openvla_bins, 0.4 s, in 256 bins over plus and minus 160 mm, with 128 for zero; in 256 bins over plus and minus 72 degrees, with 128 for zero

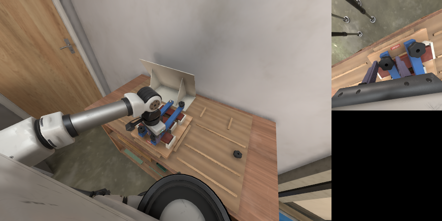R -54 120 514, 0 70 72, -69 -52 50, 48. Base. Camera 590, 0 -69 -72

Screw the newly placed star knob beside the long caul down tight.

128 128 128 128 70 69 111 128 128 128
